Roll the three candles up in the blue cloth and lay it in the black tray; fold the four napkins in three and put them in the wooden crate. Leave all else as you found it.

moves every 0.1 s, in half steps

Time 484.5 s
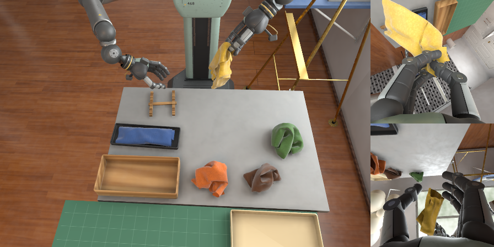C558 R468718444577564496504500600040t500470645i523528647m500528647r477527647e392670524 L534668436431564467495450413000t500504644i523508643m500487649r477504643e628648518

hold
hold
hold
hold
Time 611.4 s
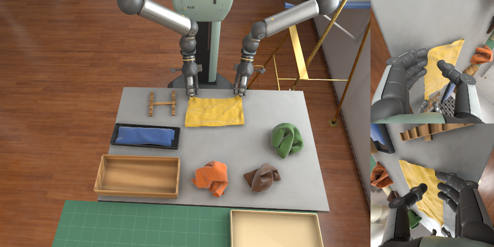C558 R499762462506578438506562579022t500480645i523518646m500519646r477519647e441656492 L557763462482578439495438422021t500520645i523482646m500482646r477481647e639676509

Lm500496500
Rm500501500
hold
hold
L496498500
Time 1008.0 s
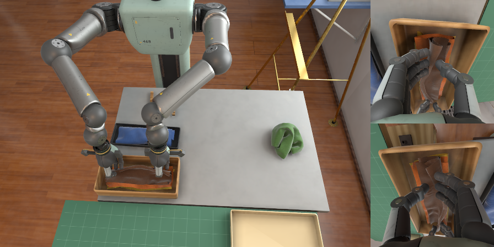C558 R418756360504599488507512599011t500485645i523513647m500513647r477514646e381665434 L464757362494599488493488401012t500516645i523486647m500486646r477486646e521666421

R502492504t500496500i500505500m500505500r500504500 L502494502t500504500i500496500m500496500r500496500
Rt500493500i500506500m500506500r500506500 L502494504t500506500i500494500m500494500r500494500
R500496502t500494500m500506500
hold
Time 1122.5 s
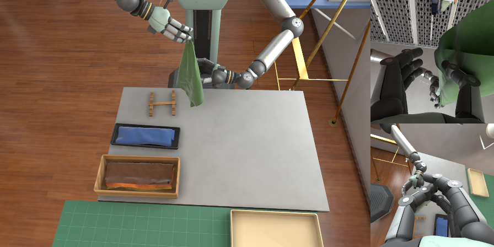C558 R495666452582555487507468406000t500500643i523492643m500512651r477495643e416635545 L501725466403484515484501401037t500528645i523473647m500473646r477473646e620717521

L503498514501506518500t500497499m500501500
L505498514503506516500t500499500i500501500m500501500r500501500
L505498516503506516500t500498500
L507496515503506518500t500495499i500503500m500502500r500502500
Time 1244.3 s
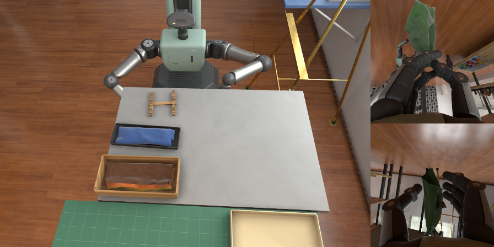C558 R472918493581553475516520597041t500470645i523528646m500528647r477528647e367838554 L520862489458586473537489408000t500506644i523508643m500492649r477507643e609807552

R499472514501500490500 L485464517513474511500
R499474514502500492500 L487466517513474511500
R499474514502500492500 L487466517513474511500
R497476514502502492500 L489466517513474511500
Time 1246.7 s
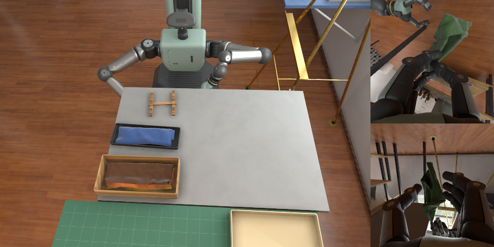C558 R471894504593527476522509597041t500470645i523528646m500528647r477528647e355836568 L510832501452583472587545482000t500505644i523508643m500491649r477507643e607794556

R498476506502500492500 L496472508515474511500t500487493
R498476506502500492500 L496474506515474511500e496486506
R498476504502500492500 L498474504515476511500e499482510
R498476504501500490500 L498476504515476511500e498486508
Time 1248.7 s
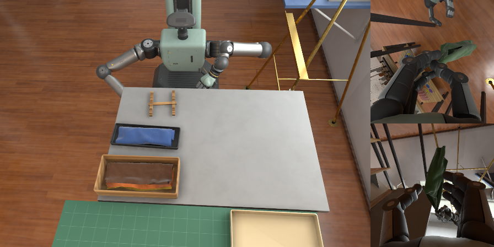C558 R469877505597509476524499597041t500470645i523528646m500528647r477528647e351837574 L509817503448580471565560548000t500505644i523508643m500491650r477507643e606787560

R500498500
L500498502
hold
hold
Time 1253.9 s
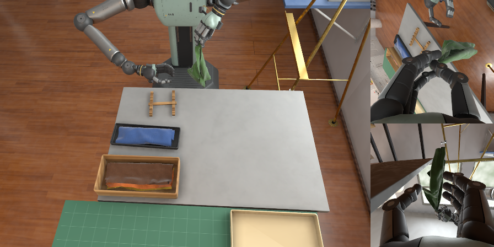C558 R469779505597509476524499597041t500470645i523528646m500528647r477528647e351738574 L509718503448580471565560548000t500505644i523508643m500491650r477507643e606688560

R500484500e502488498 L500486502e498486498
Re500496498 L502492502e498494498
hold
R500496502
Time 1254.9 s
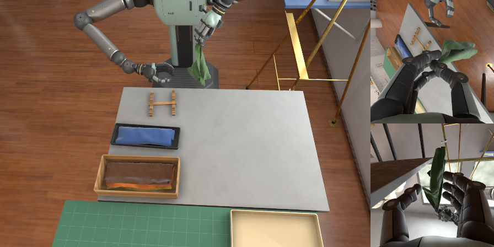C558 R469777505597509476524499597041t500470645i523528646m500528647r477528647e351736574 L509717503448580471565560548000t500505644i523508643m500491650r477507643e606686560

R500472502e502474496 L500472504e498472498
R500460502e502462496 L500460504e498462498
R500452502e500458498 L500452502e496456498
R500446502e500456500 L500444502e494452496
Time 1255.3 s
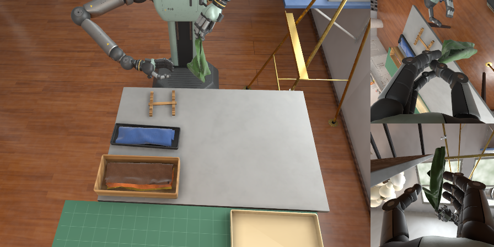C558 R469768505597509476524500597041t500470645i523528646m500528647r477528647e351729574 L509708503448580471565560548000t500505644i523508643m500491650r477507643e606679560

R500450502e500458498 L500450502e496456496
R500456502e502460498 L500456502e498458498
R502460502e502462496 L502460502e498460498
R502460500e502462496 L502460502e500462498
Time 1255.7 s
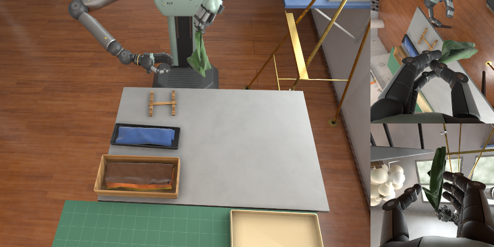C558 R469758505597509476524500597041t500470645i523528646m500528647r477528647e351719575 L509698503448580471565559548000t500505644i523508643m500491650r477507643e606669560

R500460502e502462496 L500460502e498462498
R500462502e502464498 L500462502e498462498
R500460502e502464498 L500460504e498462496
R500456502e502460498 L500456502e498458496
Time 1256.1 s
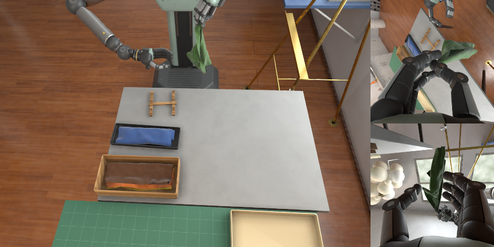C558 R469751505597509476524500597041t500470645i523528646m500528647r477528647e351711575 L509691503448580471565559548000t500505644i523508643m500491650r477507643e606661560

R500456502e502458498 L500456502e498456498
R500458502e502458498 L500458504e498458498
R500460502e502460496 L502460504e500460498
R500468502e504462494 L502468502e502462498
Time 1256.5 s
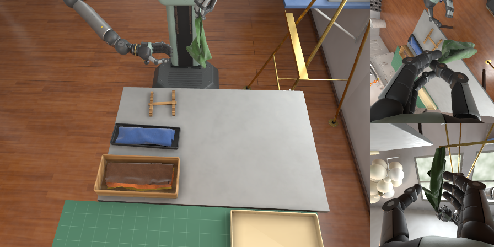C558 R469741505597509476524500597041t500470645i523528646m500528647r477528647e351702575 L509681503448580471565560548000t500505644i523508643m500491650r477507643e606652560

R500482502e504478494 L500482502e500476496
L500494502
hold
hold
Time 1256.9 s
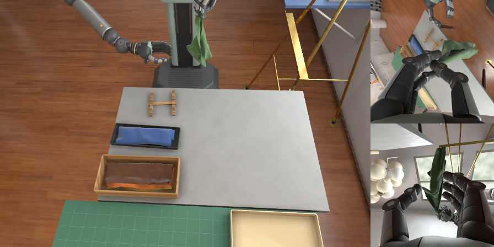C558 R469740505597509476524499597041t500470645i523528646m500528647r477528647e352699574 L509680503448580471565560548000t500505644i523508643m500491650r477507643e607649560

hold
hold
hold
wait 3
L500498502498502498500
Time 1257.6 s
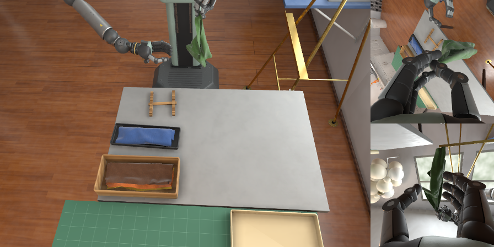C558 R469740505597509476524499597041t500470645i523528646m500528647r477528647e351699574 L509680503448580471565560548000t500505644i523508643m500491650r477507643e607649560

L500496502496506496500
L502496502492512495500
L502496502490516495500
L502496502488518495500
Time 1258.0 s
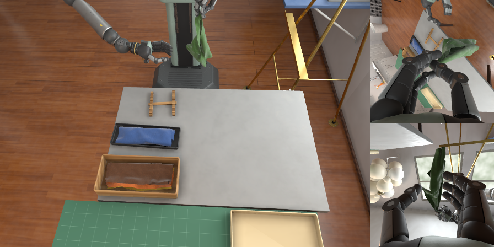C558 R469740505597509476524499597041t500470645i523528646m500528647r477528647e351699574 L509679503448580471570560539000t500505644i523508643m500491650r477507643e606649560

L502496502488520493500
L500496502487520491500
L500494502488520493500
L500494502486520493500
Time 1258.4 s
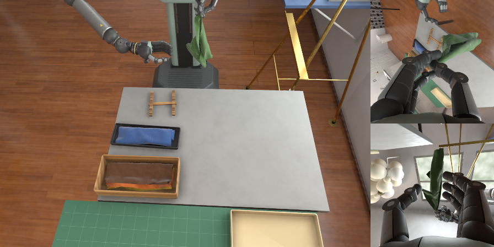C558 R469740505597509476524499597041t500470645i523528646m500528647r477528647e351699574 L509679503448580471578558522000t500505644i523508643m500491650r477507643e606648560

L502494502486520493500
L502494504486520493500
L502494502488520493500
L502496502487520491500
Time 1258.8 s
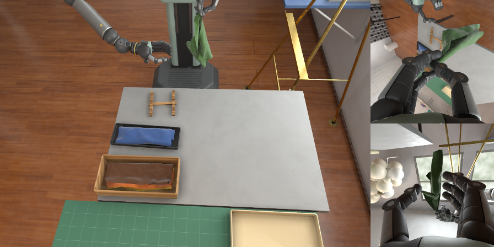C558 R469740505597509476524500597041t500470645i523528646m500528647r477528647e351699574 L510678503448580471583555504000t500505644i523508643m500491650r477507643e606648561

L500496502487520491500
L500494502486520493500
L502496502486522493500e500494506
L502496502488522493500
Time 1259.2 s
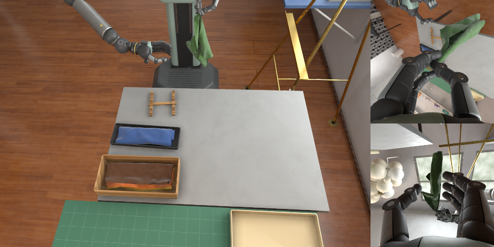C558 R469740505597509476524499597041t500470645i523528646m500528647r477528647e351699574 L510677503448580471586550485000t500504643i523508643m500491650r477507643e606647562

L502494502488520493500
L500496502486520493500
L500496502486520493500
L502496502488520493500
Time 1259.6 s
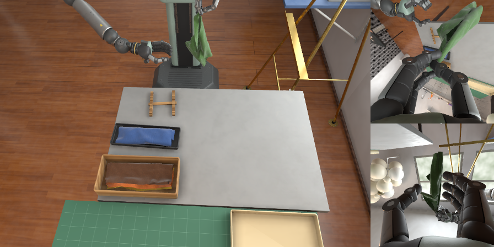C558 R469740505597509476524499597041t500470645i523528646m500528647r477528647e351699574 L510677503448580471584542467000t500504643i523508643m500491650r477507643e606646562

L502496502488520493500
L500496502485520491500
L500496502485520491500
L502496504488520493500
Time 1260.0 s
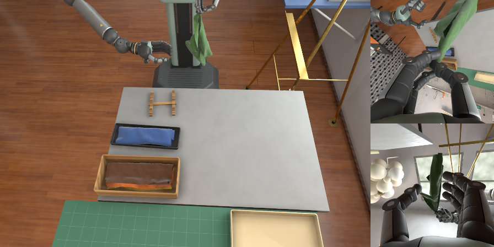C558 R469740505597509476524499597041t500470645i523528646m500528647r477528647e351699574 L510676503449580470580533451000t500504643i523508643m500491650r477507643e606645562

L502494504488520493500
L502494502488520493500
L500496502490518495500
L500498502492514496500
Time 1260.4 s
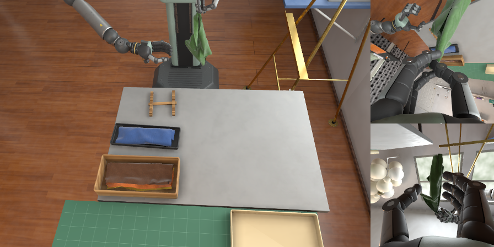C558 R469740505597509476524500597041t500470645i523528646m500528647r477528647e351699574 L510676503448580471573524437000t500504643i523508643m500491650r477507643e606645563

L502498502494508496500
L502498502496504498500
hold
hold
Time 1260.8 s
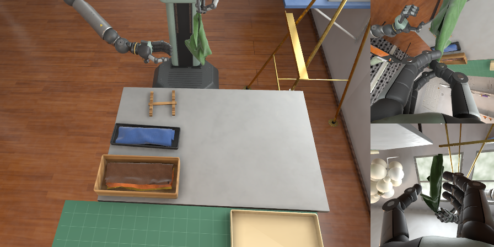C558 R469740505597509476524499597041t500470645i523528646m500528647r477528647e351699574 L510676503448580471571521433000t500504643i523508643m500491650r477507643e606645563

hold
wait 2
L500498502498504498500
L500498502496508496500
L500496502494512494500
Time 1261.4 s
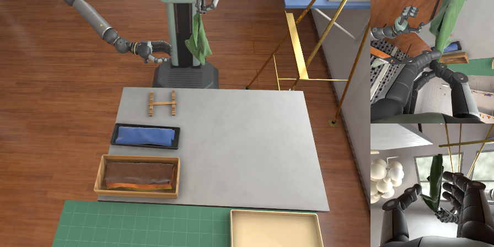C558 R469740505597509476524499597041t500470645i523528646m500528647r477528647e351699574 L510676502448581471569519430000t500504643i523508643m500491650r477507643e606645563

L500496502492514493500
L500498502490518493500e494490502
L500498502489520491500
L502496502487520491500
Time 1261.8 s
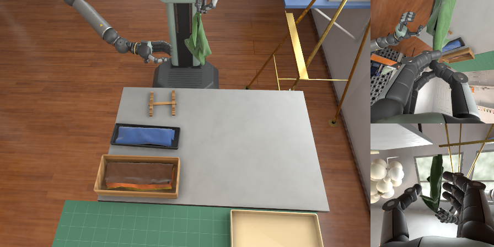C558 R469740505597509476524500597041t500470645i523528646m500528647r477528647e351699574 L510675502449581472560510421000t500504643i523508643m500491650r477507643e605643563

L500498502487520491500
L500498500489520491500
L500498500489520491500
L502498502487520491500
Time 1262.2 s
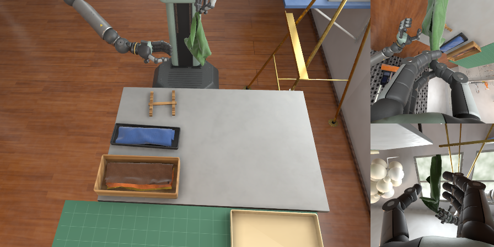C558 R469740505597509476524499597041t500470645i523528646m500528647r477528647e351699574 L510675502451583472546498411000t500504643i523508643m500491650r477507643e603641563

L502496502487520491500
L500496502487520491500
L500496500490520493500
L500498500489520491500
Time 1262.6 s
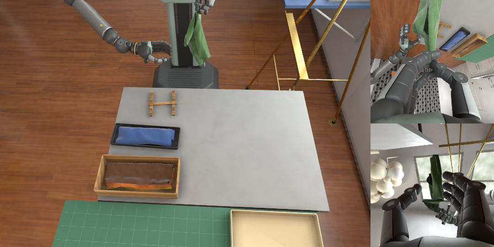C558 R469740505597509476524500597041t500470645i523528646m500528647r477528647e351699574 L510675502452583473532488406000t500504643i523508643m500491650r477507643e603640563

L502498500489520491500
L502498502489520491500
L502498502490520493500
L500498502490522493500
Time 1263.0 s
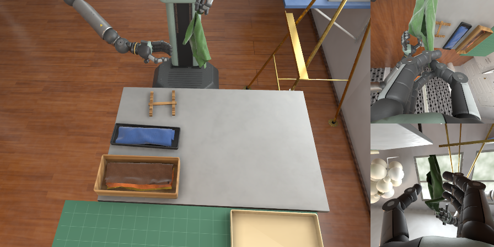C558 R469740505597509476524500597041t500470645i523528646m500528647r477528647e351699574 L511675501453584473516478404000t500504643i523508643m500491650r477507643e602639563

L500498500489522491500e492488504
L500496500487520491500
L500496502487520491500
L502498502489520491500
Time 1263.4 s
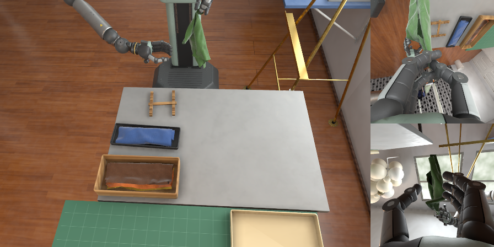C558 R469740505597509476524500597041t500470645i523528646m500528647r477528647e351699574 L511674501455585473499469405000t500504643i523508643m500491650r477507643e600637564

L502498500489520491500
L502498500490520493500
L500498502490522493500
L500496502489522491500
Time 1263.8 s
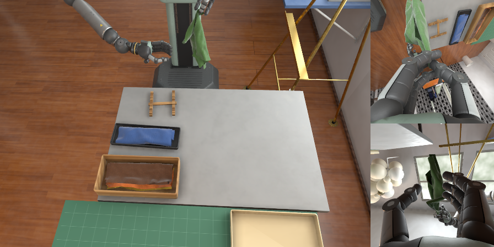C558 R469740505597509476524499597041t500470645i523528646m500528647r477528647e351699574 L511674501456586474482463409000t500503643i523508643m500491650r477507643e599636565

L502496502491520491500
L500498502492520493500
L500498500490522493500
L502498500490520493500
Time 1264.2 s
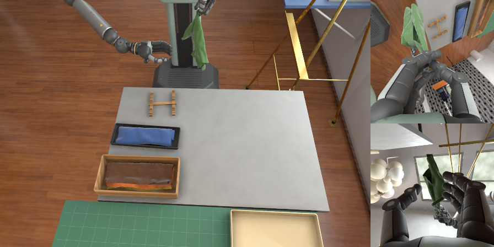C558 R469740505597509476524499597041t500470645i523528646m500528647r477528647e351699574 L511674500457587475465458416000t500503643i523508643m500491650r477507643e598635565

L502498502492516493500
L500498502494514494500
L500498502496510496500
hold
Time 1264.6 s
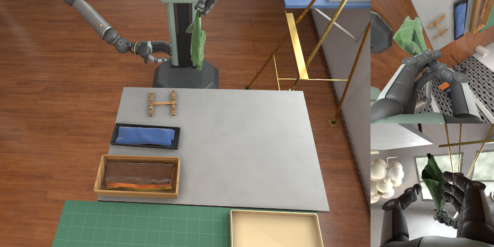C558 R469740505597509476524499597041t500470645i523528646m500528647r477528647e351699574 L511674500458587475456456421000t500503643i523508643m500491650r477507643e597634565

hold
hold
hold
hold
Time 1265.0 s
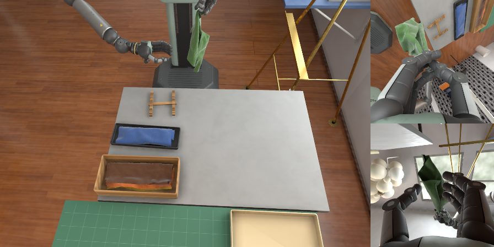C558 R469740505597509476524499597041t500470645i523528646m500528647r477528647e351699574 L511674500458587475456456421000t500503643i523508643m500491650r477507643e597634565

L500498504
hold
hold
hold
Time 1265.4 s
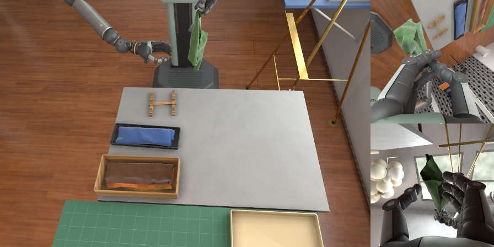C558 R469740505597509476524499597041t500470645i523528646m500528647r477528647e351699574 L511674501458587475456456421000t500503643i523508643m500491650r477507643e597634565

hold
hold
hold
hold
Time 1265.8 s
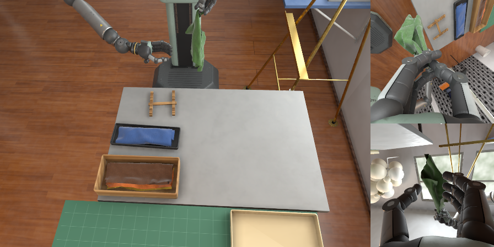C558 R469740505597509476524499597041t500470645i523528646m500528647r477528647e351699574 L511674501458587475456456421000t500503643i523508643m500491650r477507643e597634565

hold
hold
hold
hold
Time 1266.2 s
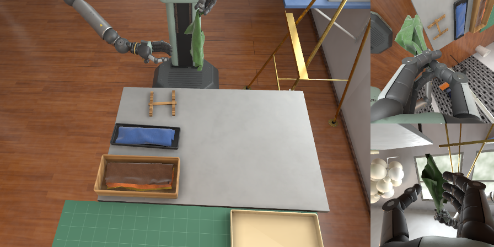C558 R469740505597509476524499597041t500470645i523528646m500528647r477528647e351699574 L511674501458587475456456421000t500503643i523508643m500491650r477507643e597634565

hold
hold
hold
hold
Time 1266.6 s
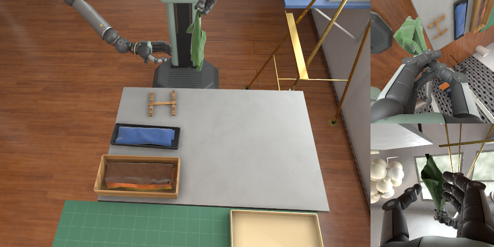C558 R469740505597509476524499597041t500470645i523528646m500528647r477528647e351699574 L511674501458587475456456421000t500503643i523508643m500491650r477507643e597634565

hold
hold
hold
hold
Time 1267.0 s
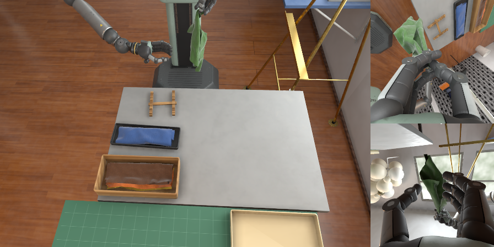C558 R469740505597509476524499597041t500470645i523528646m500528647r477528647e351699574 L511674501458587475456456421000t500503643i523508643m500491650r477507643e597634565

hold
hold
hold
hold
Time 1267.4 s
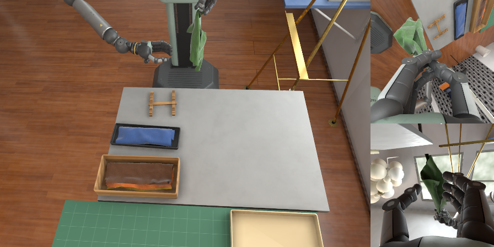C558 R469740505597509476524499597041t500470645i523528646m500528647r477528647e351699574 L511674501458587475456456421000t500503643i523508643m500491650r477507643e597634565

hold
hold
hold
hold
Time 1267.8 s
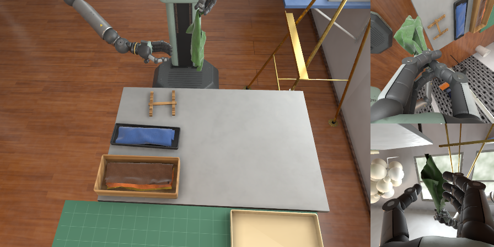C558 R469740505597509476524499597041t500470645i523528646m500528647r477528647e351699574 L511674501458587475456456421000t500503643i523508643m500491650r477507643e597634565

hold
hold
hold
R506494506498504500500
R511490509498508498500t500501500i500499500m500499500r500499500
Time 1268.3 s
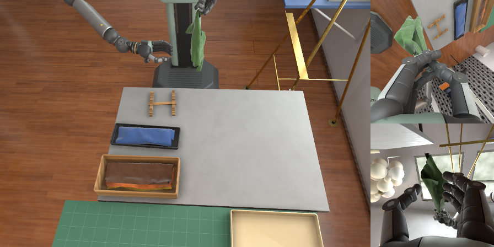C558 R470739506596508474526500597041t500470645i523528646m500528647r477528647e351699575 L511674500458587475456456421000t500503643i523508643m500491650r477507643e597634565

R517486513500514498500t500502500m500498500r500498500
R521484517500516498500t500501500
R525482520498520498500t500502500i500499500
R527480522498522498500t500506499i500497500m500497499r500497499
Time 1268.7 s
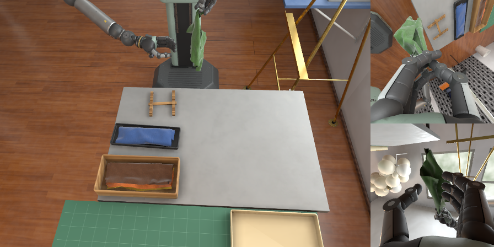C558 R475736509592507462538500592037t500472644i523527646m500526647r477526647e350700576 L511674501458587475456456421000t500503643i523508643m500491650r477507643e597634565

R527478522498522498500t500500501i500500501m500499500r500499500
R529478522498522496500t500504500i500498500m500497500r500497500
R529478518498524496500t500499500i500499500m500500501r500500501
R529478516498524496500t500501500i500498500
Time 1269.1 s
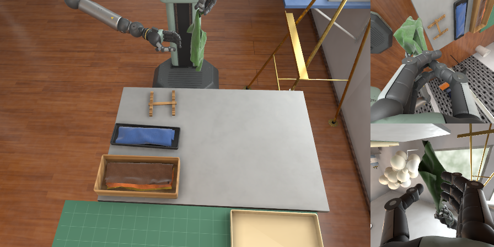C558 R481731512584504446554500584033t500474645i523525647m500525647r477524647e352704576 L511674501458587475456456421000t500503643i523508643m500491650r477507643e597634565

R531480508498520498500
R532484498498518498500m500499500r500499500e530524460
R531488490498516496500i500499500e535526456
R531490486498516496500i500499500m500498500
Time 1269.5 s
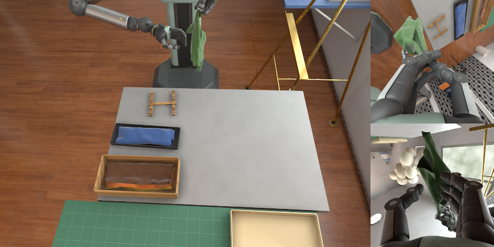C558 R487728511577502436564500577033t500474645i523524647m500524647r477524647e357709568 L511674500458587475456456421000t500503643i523508643m500491650r477507643e597633565

R531490484498514498500
R529490486498512498500t500501500
R521492491498510498500
R514494495498508498500
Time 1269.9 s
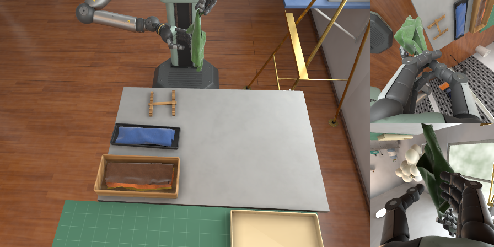C558 R492727508571500430570500571031t500475645i523524647m500523647r477524647e365716561 L511674500458587475456456421000t500503643i523508643m500491650r477507643e597633565

R508498498
R502498500500502500500
hold
hold
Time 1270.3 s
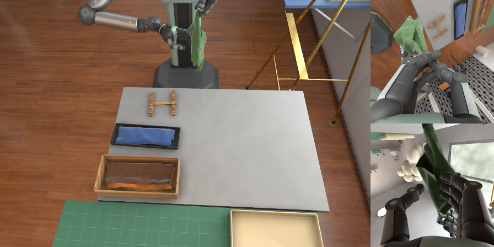C558 R493727507570500428572500570031t500475645i523524647m500523647r477524647e367717560 L511674501458587475456456421000t500503643i523508643m500491650r477507643e597633565

hold
hold
hold
R500498504
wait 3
R502500500i500499500r500499500
R506498498
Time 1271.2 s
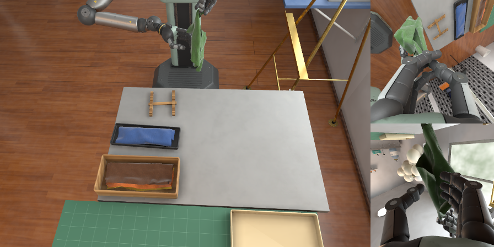C558 R493727507570500428572500570030t500475645i523524647m500523647r477524647e367718560 L511674501458587475456456421000t500503643i523508643m500491650r477507643e597633565

R508498494
R511498491m500499500r500499500
R513498491t500501500
R513498489
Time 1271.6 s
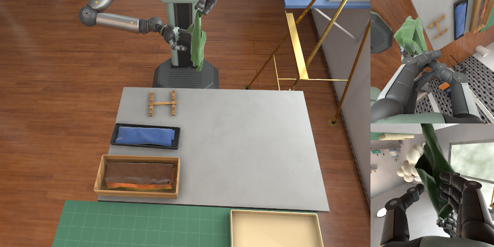C558 R495727505570500428572500570030t500475645i523523647m500523647r477523647e369718558 L511674500458587475456456421000t500503643i523508643m500491650r477507643e597633565

R511498489
R511498491i500499500r500499500
R510498493
R506500496e507494490
